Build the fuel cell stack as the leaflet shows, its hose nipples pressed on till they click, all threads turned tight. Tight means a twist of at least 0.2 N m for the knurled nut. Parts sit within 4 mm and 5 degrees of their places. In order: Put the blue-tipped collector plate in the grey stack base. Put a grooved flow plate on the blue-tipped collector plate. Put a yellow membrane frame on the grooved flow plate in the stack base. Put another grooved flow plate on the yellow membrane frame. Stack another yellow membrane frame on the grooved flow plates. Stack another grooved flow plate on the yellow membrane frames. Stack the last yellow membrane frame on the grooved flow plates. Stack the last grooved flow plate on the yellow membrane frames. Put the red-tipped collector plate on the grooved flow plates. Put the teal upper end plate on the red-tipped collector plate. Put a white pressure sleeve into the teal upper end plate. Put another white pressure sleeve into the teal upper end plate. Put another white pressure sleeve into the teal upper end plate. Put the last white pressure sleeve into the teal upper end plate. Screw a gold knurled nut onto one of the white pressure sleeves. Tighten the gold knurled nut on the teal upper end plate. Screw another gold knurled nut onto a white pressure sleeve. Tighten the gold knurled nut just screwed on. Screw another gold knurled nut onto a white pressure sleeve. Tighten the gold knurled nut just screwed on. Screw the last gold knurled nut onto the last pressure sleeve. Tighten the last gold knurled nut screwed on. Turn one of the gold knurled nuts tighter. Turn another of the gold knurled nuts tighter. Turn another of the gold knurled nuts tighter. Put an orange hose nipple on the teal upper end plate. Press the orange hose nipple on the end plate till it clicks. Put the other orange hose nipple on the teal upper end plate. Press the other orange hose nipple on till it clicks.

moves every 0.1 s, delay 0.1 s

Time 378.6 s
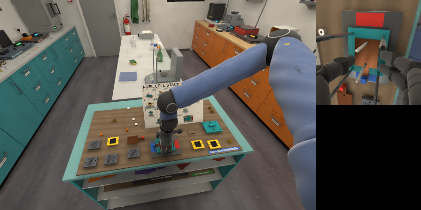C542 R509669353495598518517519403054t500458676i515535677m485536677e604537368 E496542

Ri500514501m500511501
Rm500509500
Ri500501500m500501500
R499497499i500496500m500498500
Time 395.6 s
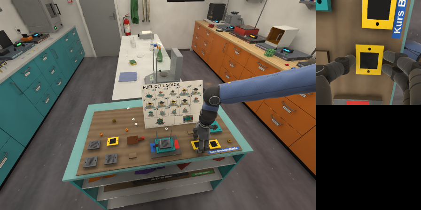C542 R561677360500600499516499401055t500462677i515539678m485540679e654541340 E496542

Rt500504499i500498499m500497499
Rt500508498i500495499m500494499
Rt500511497i500492498m500491498
Rm500490498
Ri500491498
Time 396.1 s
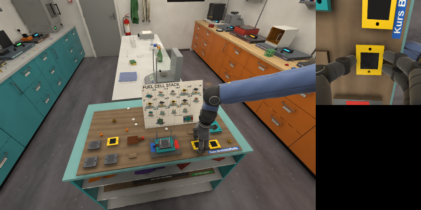C542 R561677360500600499516499401052t500465676i515539678m485540678e654541340 E496542

hold
Ri500492499
hold
R499498499
R499494499
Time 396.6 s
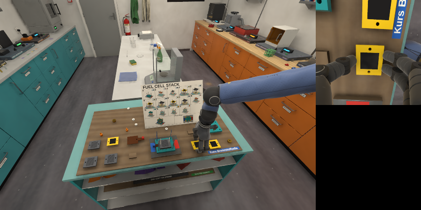C542 R561677360500600499516499401051t500465676i515538678m485539678e654541340 E496542

R497488499
R492480499
R484473498
R475466498
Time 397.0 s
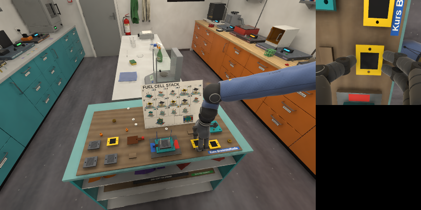C542 R559671360500600499516499401051t500465676i515538678m485539678e653538340 E496542

R467461498e479476515
R462460497e473473518
R459458498
R459458498
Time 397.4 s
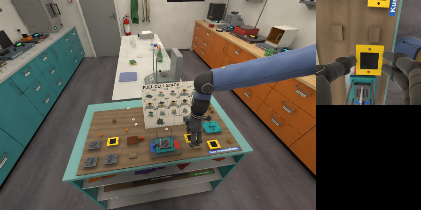C542 R545656359500600500516500401051t500465676i515538678m485539678e644529346 E496542

R458459498499501499500
R456462497e463468517
R453468497e455460516
R450481497e453468517
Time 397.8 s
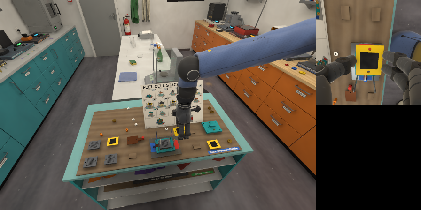C542 R528639358501600499515499401051t500465676i515538678m485539678e629516353 E496542

R453496497e456489519
R467513498e470510517
R483521499e485517512
R494520499
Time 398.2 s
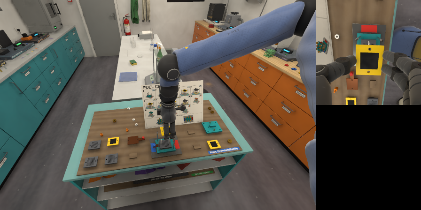C542 R512640357502600499515498401051t500465676i515538678m485539678e610509361 E496542

R499512498
R499505498
hold
hold
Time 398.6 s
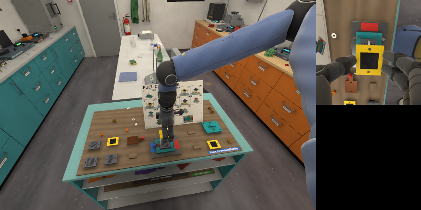C542 R511645357501600499515498401051t500465676i515538678m485539678e607514363 E496542

hold
R500504500
R500509500
R499514499499500499500
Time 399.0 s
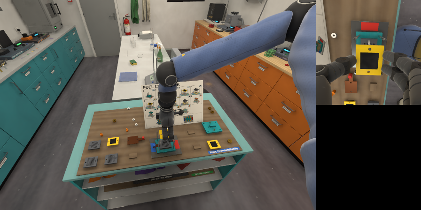C542 R511647357501600499515498401051t500465676i515538678m485539678e607514363 E496542

R499515499
R498515499
R499513498
R499510498
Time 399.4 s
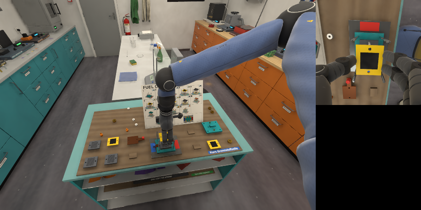C542 R511653357502600497515497401051t500465676i515538678m485539678e606519365 E496542

R499507499
R499506499e500504501
R499506499
R499508499
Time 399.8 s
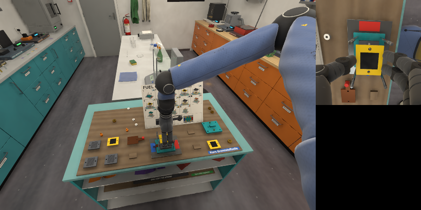C542 R511657357502600498515497401051t500465676i515538678m485539678e605522366 E496542

R499512499
R499516499
R499518499
R499517499
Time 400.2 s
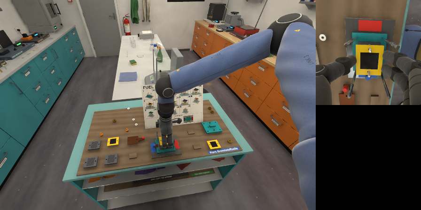C542 R511663357502600498515497401051t500465676i515538678m485539678e604526367 E496542

R500514499
R500511499
R499508499e499505501
R499504499
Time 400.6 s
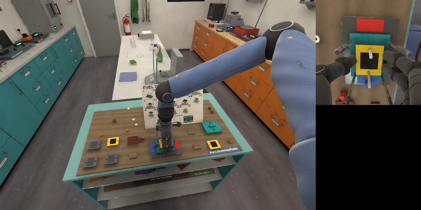C542 R511669357502600498515497401051t500465676i515538678m485539678e603531368 E496542

R499500499
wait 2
Rt500507499i500494499m500494499
Rt500502500i500498500m500498500
Rt500499500i500501500m500501500
Rt500498500i500502500m500502500
Rt500497500i500503500m500503500
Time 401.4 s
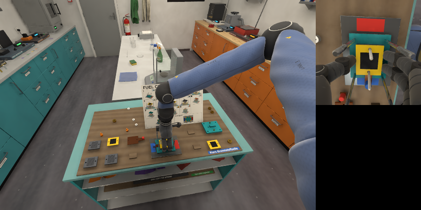C542 R511670357502600498515497401055t500463676i515539678m485540678e603531368 E496542

Rt500496500i500504500m500504500
Rt500492500i500505500m500505500
Ri500503500m500503500
Ri500502500
hold
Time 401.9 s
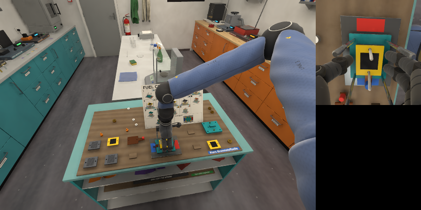C542 R511670357502600498515497401066t500456676i515544678m485544678e602532368 E496542

R499498499
R499493499
R499485499
R499476499
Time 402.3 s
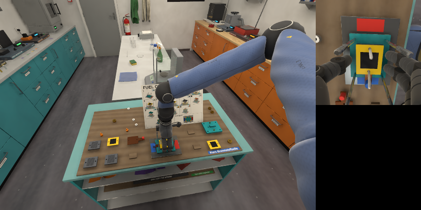C542 R511669357502600498515498401068t500454676i515544678m485544678e603531368 E496542

R499468499
R499458499e508471491
R498451498e508465489
R493448497e504466490
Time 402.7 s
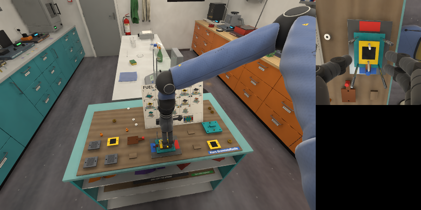C542 R511653357502600498515498401068t500454676i515544678m485544678e605522366 E496542

R486452495e497470493
R471470492500499500500e479481502
R458490488e462495511
R451507486e452507517
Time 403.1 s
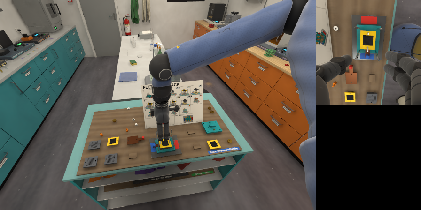C542 R503638355501600499516498401068t500454676i515544678m485544678e601509364 E496542

R450516486e451514517
R452519485500500501500e453518515
R453519485e454520513
R453518485e453520511
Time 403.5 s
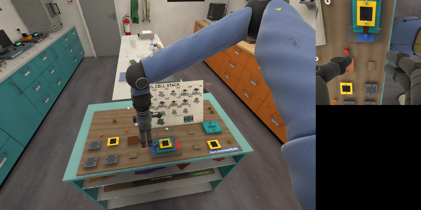C542 R483645348502600498516498401068t500454676i515544678m485544678e580513370 E496542

R452519485501499501500e450518508
R452519486
R452519485
R452519485
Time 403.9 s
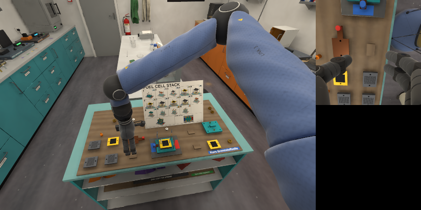C542 R464653342501600499517498401068t500454676i515544678m485544678e558520373 E496542

R453518486
R455519487e456518498
R458519487501499502500e459517496
R466518489
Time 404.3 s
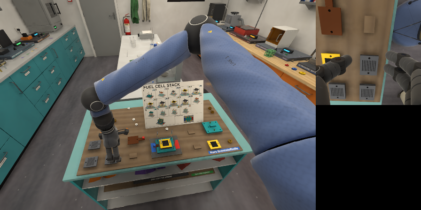C542 R445661337501600499517498401068t500454676i515544678m485544678e537528372 E496542

R475516492
R487514495
R495510497
R500505499
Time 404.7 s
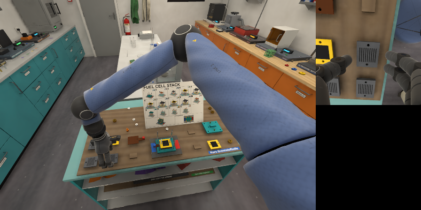C542 R436668334500600499517499402068t500454676i515544678m485544678e526534371 E496542

hold
R500499499
hold
R499500499
R500504500500501499500
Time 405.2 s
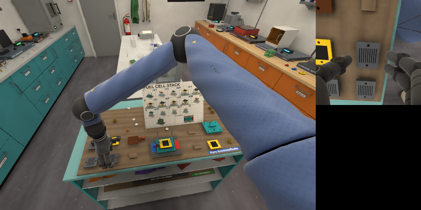C542 R436669334500600499517499402068t500454676i515544678m485544678e525536371 E496542

R500508501
R500511500500501500500
R500513499
R500511499
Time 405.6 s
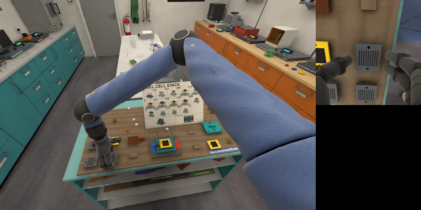C542 R436673334500600499516499401068t500454676i515544678m485544678e525538371 E496542

R499508499
R499504499
hold
hold
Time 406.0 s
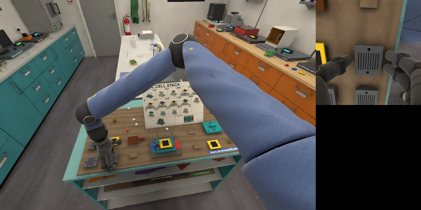C542 R436677334500600499516499401068t500454676i515544678m485544678e524541371 E496542

Rt500504500i500496500m500496500
Rt500505500i500495500m500495500
Rt500505500i500495500
Rt500505500i500495500m500495500
Rt500505500i500495500m500495500
Rt500505500i500495500m500495500
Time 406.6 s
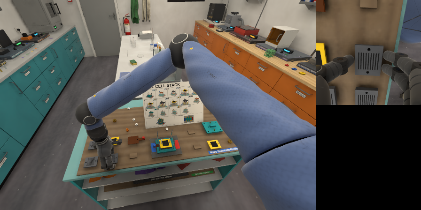C542 R436676334500600499516499401057t500460676i515539678m485540678e524541371 E496542

Rt500499500i500499500m500499500
Rt500503499i500498499m500498499
Rt500508498i500495499m500495499
Rt500511498i500493499m500493499
Ri500493499
Rt500510498i500492499m500492499
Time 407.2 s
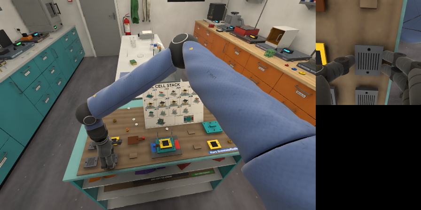C542 R436677334500600499516499401052t500463676i515537678m485537678e524541371 E496542

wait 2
R500494499
R500488499
R502480500
R507474501e512479501
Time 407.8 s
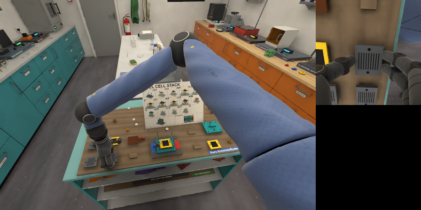C542 R436673334500600499516499401051t500463676i515537678m485537678e525540371 E496542

R519469505
R532469508
R543472510
R548477512
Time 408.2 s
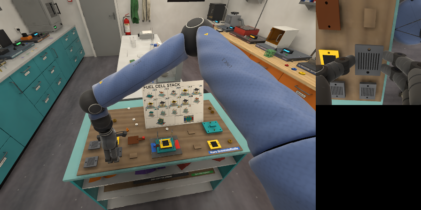C542 R446661337500600499516500401051t500463676i515537678m485537678e535530372 E496542

R549479513e553482501
R549480512e555481499
R549479512e555481496
R549480512
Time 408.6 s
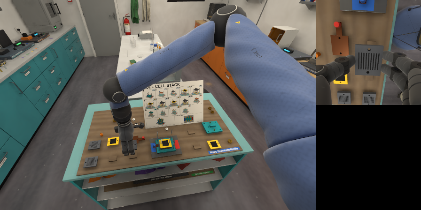C542 R467653343499600499516500401051t500463676i515537678m485537678e557522373 E496542

R550480513
R550480513
R549480513e558485486
R549481512e555485483
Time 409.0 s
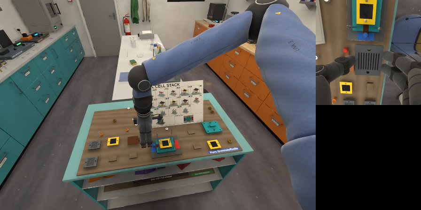C542 R488644349499600499516499401051t500463676i515537678m485537678e581515370 E496542

R548484512e553487481
R544489511
R533500509
R521512505
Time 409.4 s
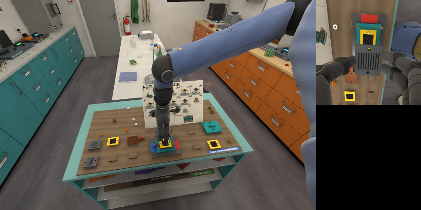C542 R507639355499600499516499401051t500463676i515537678m485537678e604510363 E496542

R509516502
R502512500500500499500
R499505499
hold
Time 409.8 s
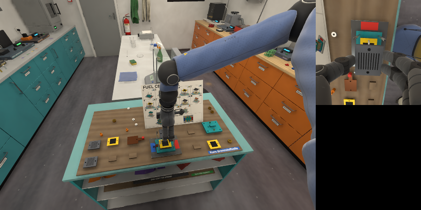C542 R511645356500600499516499401051t500463676i515537678m485537678e609514362 E496542

hold
R499503498
R499509498
R499513499
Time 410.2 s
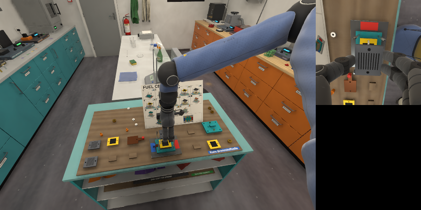C542 R511646356500600499516499401051t500463676i515537678m485537678e608515363 E496542

R499514500
R499513499e499510503
R499512498e499507502
R498508498e500508502
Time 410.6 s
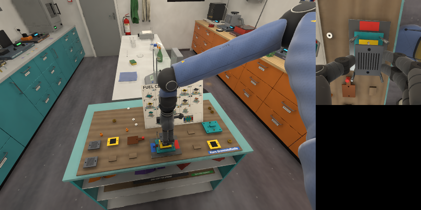C542 R511653356500600499516499401051t500463676i515537678m485537678e607519364 E496542

R499506499e502508501
R499505500
R499507499
R499508498
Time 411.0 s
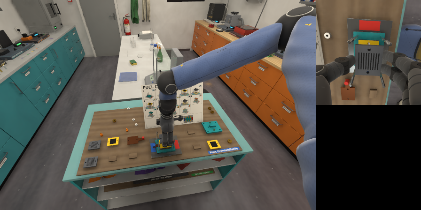C542 R511656356500600499516499401051t500463676i515537678m485537678e607522365 E496542

R499511498
R499514499
R499516499
R499515499
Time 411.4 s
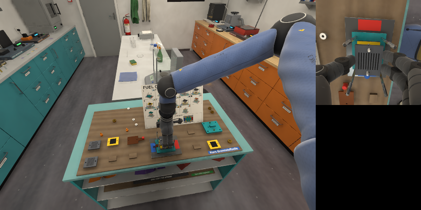C542 R511662356500600499516499401051t500463676i515536678m485537678e606526366 E496542

R499513499
R499510499
R499507498e499505501
R499503498
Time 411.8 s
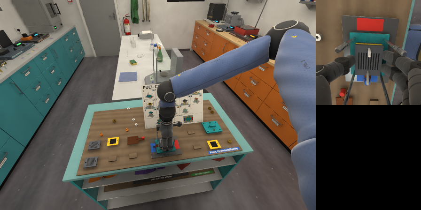C542 R511668356500600499516499401051t500463676i515536678m485537678e605531367 E496542

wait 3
Rt500505499i500496499m500496499
Rt500499500i500499500m500499500
Rt500498500i500502500m500502500
Rt500498500i500503500m500503500
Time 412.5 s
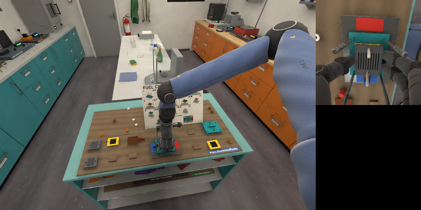C542 R511669356500600499516499401054t500461676i515537678m485537678e605531368 E496542

Rt500497500i500504500m500504500
Rt500494500i500507500m500506500
hold
Ri500504500
hold
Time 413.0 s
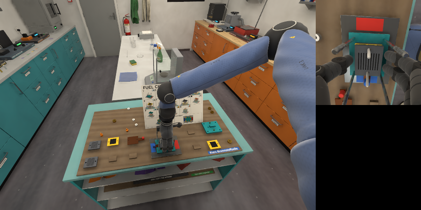C542 R511669356500600499516499401065t500456676i515543678m485543678e605531368 E496542

hold
R499496499
R499490499
R499480499
R499472499
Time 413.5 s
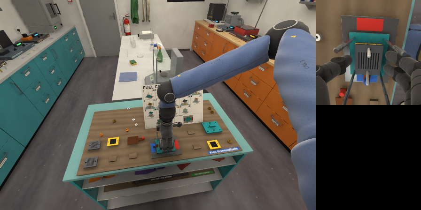C542 R511667356500600499516499401067t500455676i515544678m485544678e605530367 E496542

R500463499e508473491
R502454499
R511452499
R525458500
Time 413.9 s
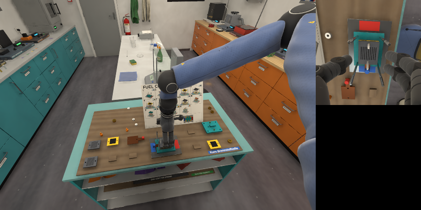C542 R512652356500600499516499401067t500455676i515545678m485544678e608518364 E496542

R538472500e543484475
R547488502e549495473
R551503501e549507473
R551511501e550514472
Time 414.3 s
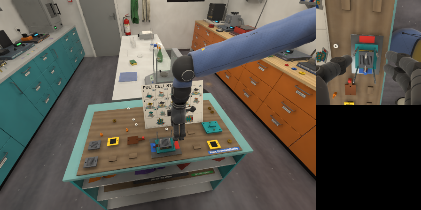C542 R526640357499600499516499401067t500455676i515545678m485544678e625511354 E496542

R549515501e547516472
R548519500e543517472
R547521500
R547522500
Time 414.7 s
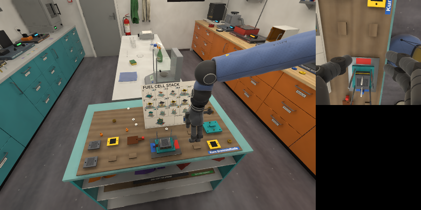C542 R547646358499600499516499401067t500455676i515545678m485544678e644517343 E496542

R547522500
R547522501e535519468
R546522501e531517469
R543521501501499499500e530520469
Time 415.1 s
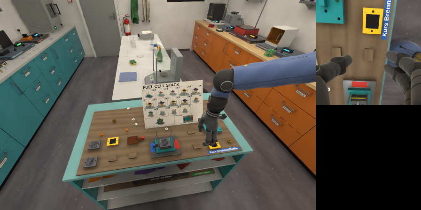C542 R567656360499600498516499401067t500455676i515545678m485544678e661525330 E496542

R537521500e529528470
R529519499e523528475
R519516499
R507512500
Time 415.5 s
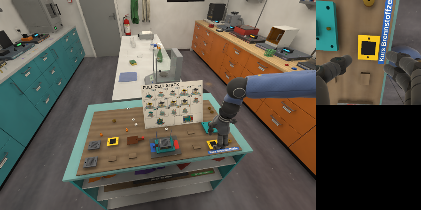C542 R583666360499600499517499401067t500455676i515545678m485544678e672535319 E496542

R500508500
hold
hold
hold
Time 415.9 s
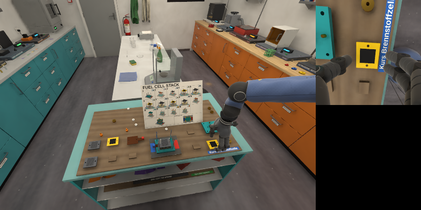C542 R586671361500600499517499401067t500455676i515545678m485544678e673538318 E496542

R499502499500501499500
R499507500
R499511501
R499512500
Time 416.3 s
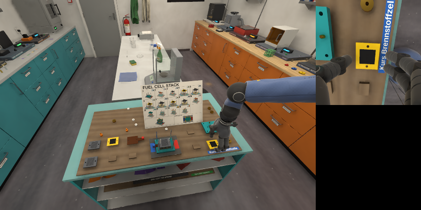C542 R586672361500600499516499401067t500455676i515545678m485544678e672539319 E496542

R498510498
R499507498e503511497
R499503499
hold
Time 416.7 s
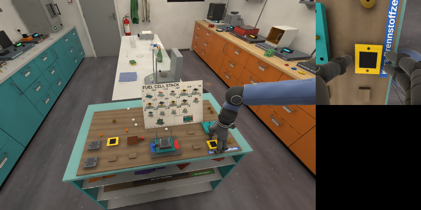C542 R586677361501600499516499401067t500455676i515545678m485544678e671541320 E496542

hold
hold
Rt500504500i500496500m500496500
Rt500505500i500495500m500495500
Ri500495500m500495500
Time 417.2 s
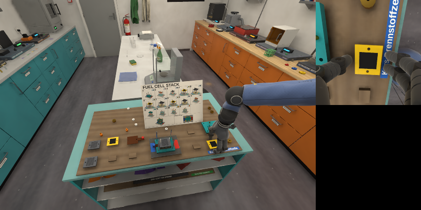C542 R586677361500600499516499401066t500455676i515544678m485544678e672542320 E496542

R499499499t500505500i500495500m500495500
Rt500505500i500495500m500495500
Rt500505500i500495500m500495500
Rt500499500i500495500m500499500
